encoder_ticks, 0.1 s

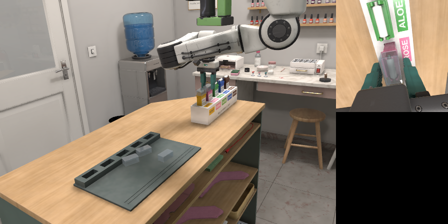R joints -32 77 87 98 -77 -94 7, 769 -149 159, 0 0 -100, -95 -30 0, 40. Torso joints 527. Base. Camera -157 830 531, 74 -58 -35, -63 -77 -6
1682,2925,3043,3166,1167,976,2128,40,527,0,0,2048

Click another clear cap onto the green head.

1681,2932,3035,3170,1159,968,2126,40,527,0,0,2048
